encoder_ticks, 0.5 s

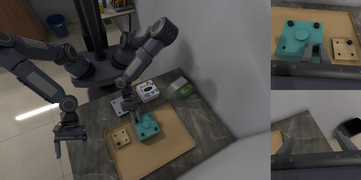R joints 16 32 27 112 60 -45 111, 597 -239 168, 79 -23 -58, -28 -96 0, 99. L joints -4 46 22 125 46 -60 134, 519 88 88, 81 6 -58, 7 -100 0, 16. Torso joints 435. Base. Camera 728 -28 818, -47 21 -86, 33 94 5
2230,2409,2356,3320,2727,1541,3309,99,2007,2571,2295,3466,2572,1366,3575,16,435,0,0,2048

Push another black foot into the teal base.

2230,2408,2356,3321,2725,1540,3311,99,2007,2570,2295,3467,2571,1363,3576,0,436,0,0,2048
